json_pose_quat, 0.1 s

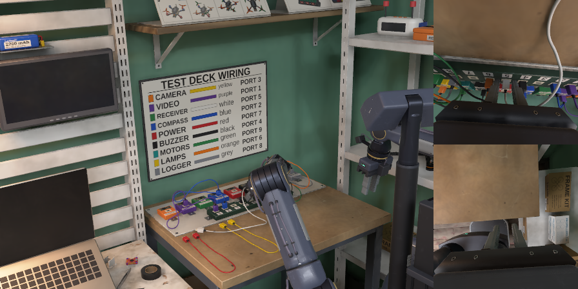R 288 -236 130, 21 0 -98, 0 -100 0, 27. L 636 -11 42, 68 0 -73, 0 100 0, 26. Base. Camera -767 988 821, 81 -49 -32, -53 -84 -5
{"right": {"position": [0.288, -0.236, 0.130], "rotation": [0.001, -0.995, 0.000, -0.103], "gripper": 0.027}, "left": {"position": [0.636, -0.011, 0.042], "rotation": [0.368, 0.002, 0.930, -0.001], "gripper": 0.026}, "base": [0.000, 0.000, 0.000]}

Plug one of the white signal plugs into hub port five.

{"left": {"position": [0.636, -0.010, 0.043], "rotation": [0.365, 0.002, 0.931, 0.000]}}
